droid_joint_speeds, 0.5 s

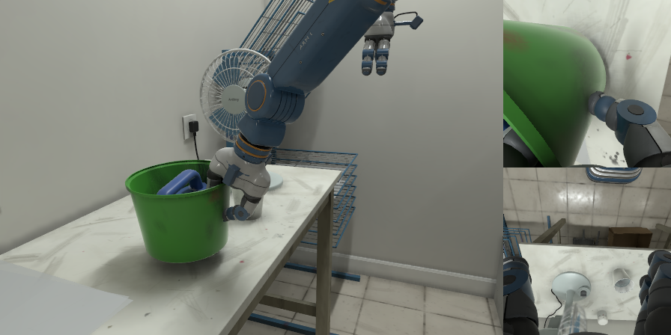R joints -10 23 -9 100 -20 59 -78, 470 -207 347, 0 0 -100, 0 100 0, 115, tips 0 -72 116, 15 70 117, -15 70 117. L joints 9 64 3 74 -53 19 31, 674 201 115, 46 -3 -89, -89 6 -46, 0, tips 0 11 114, 15 -10 120, -16 -7 118. Torso joints 262. Camera 363 773 367, 39 -88 -27, -92 -40 -3

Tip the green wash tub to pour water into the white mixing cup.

[0.00, 0.00, 0.00, 0.00, 0.00, 0.00, 0.00, 0.00, 0.000, 0.000, 0.000, 0.000, 0.000, 0.000, 0.000, 0.000, 0.000, -0.02, 0.04, -0.05, -0.02, 0.00, -0.04, 0.06, 1.00, 0.000, 0.000, 0.000, 0.001, 0.002, -0.001, 0.000, 0.000, 0.000, 0.000]
